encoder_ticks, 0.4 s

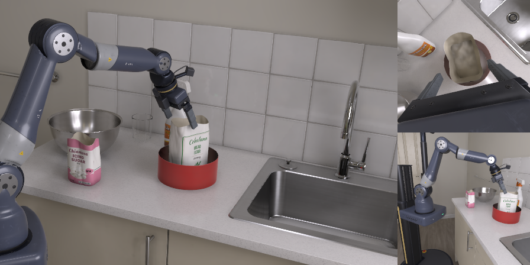R joints -19 33 67 0 52 0, 632 197 209, 45 15 -88, 33 -94 0, 110. Torso joints 527. Camera -10 -1306 762, 40 85 -34, 91 -41 6
1832,2421,2812,2048,2637,2046,110,527

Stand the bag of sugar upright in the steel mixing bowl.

1798,2265,2981,2074,2629,1990,110,527
